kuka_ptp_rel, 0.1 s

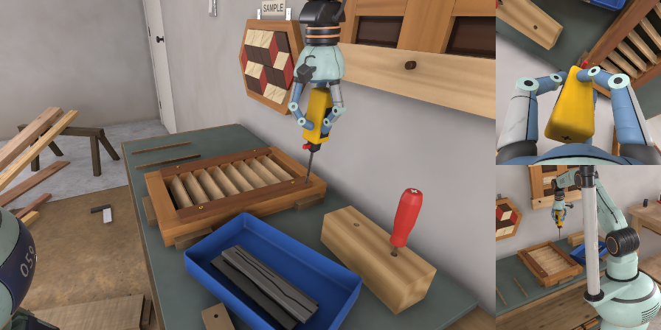R joints 4 43 65 0 63 -99, 632 -41 1012, 4 -1 -100, -9 100 -1, 31, tips 0 -26 146, 18 -5 140, -1 25 138. Torso joints 303. Base. Camera 268 -468 1207, 39 79 -47, 90 -44 0

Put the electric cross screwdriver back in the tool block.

PTP_REL {A1 1.85, A2 0.71, A3 -1.58, A4 -0.53, A5 0.82, A6 0.55}
GRIP(15.1)
